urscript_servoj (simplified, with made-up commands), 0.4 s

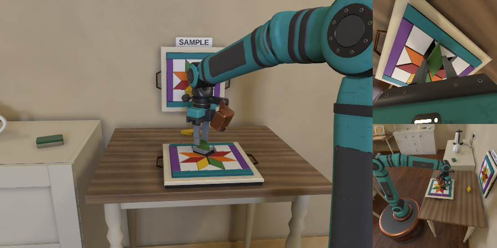R joints 0 3 106 0 71 151, 675 -6 71, 0 -1 -100, 48 -88 1, 37. Base. Camera -121 414 424, 86 -39 -31, -41 -91 1
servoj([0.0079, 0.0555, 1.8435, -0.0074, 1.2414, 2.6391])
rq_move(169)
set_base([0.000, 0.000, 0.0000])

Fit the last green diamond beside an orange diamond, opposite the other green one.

servoj([-0.0086, 0.0527, 1.8563, 0.0063, 1.2290, 2.6918])
rq_move(192)
set_base([0.000, 0.000, 0.0003])
